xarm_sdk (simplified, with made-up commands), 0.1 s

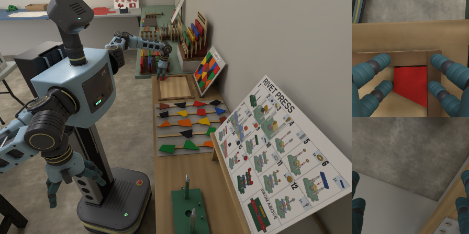R 249 -402 229, -1 0 -100, 73 68 0, 112, tips 19 -66 131, 19 66 131, -19 66 131, -19 -66 131. L 173 654 29, -23 -7 -97, -28 96 0, 44, tips 19 30 131, 19 -30 131, -19 -30 131, -19 30 131. Base. Camera 595 -650 747, -18 76 -63, 97 22 0
right.set_servo_cartesian([249.2, -401.8, 229.1, -179.7, -0.1, 133.2])
right.set_gripper_position(850)
right.move_thumb(18.6, -65.9, 131.2)
right.move_index(18.6, 65.7, 131.2)
right.move_middle(-18.6, 65.7, 131.2)
right.move_ring(-18.6, -65.7, 131.2)
left.set_servo_cartesian([173.3, 653.8, 29.5, 179.9, -13.9, -163.5])
left.set_gripper_position(332)
left.move_thumb(18.6, 29.9, 131.3)
left.move_index(18.6, -29.9, 130.7)
left.move_middle(-18.6, -30.3, 130.9)
left.move_ring(-18.6, 30.0, 130.9)
base.move(0.0, 0.0, 0.0)

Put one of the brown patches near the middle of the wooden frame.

right.set_servo_cartesian([249.2, -401.7, 229.1, -179.8, -0.1, 133.2])
left.set_servo_cartesian([174.6, 650.0, 41.8, 179.8, -13.5, -164.0])
left.set_gripper_position(397)
left.move_thumb(18.6, 35.9, 131.3)
left.move_index(18.6, -35.9, 130.7)
left.move_middle(-18.6, -36.3, 130.9)
left.move_ring(-18.6, 36.0, 130.9)
base.move(-0.2, 0.2, 0.0)
